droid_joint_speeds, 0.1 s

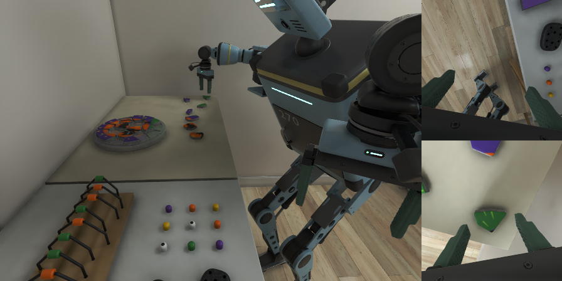R joints 125 128 -89 93 89 -93 -45, 132 -733 54, 0 0 -100, 18 -98 0, 71. L joints 122 72 -59 121 -73 116 -90, 392 363 201, 0 0 -100, 61 -79 0, 110. Torso joints 320. Base. Camera 667 497 439, -37 -80 -48, -91 42 1

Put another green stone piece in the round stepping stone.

[0.03, 0.06, -0.24, 0.03, -0.03, 0.21, -0.03, 0.36, 0.00, 0.00, 0.00, 0.00, 0.00, 0.00, 0.00, 0.00, 0.000, 0.000, 0.000, 0.00]
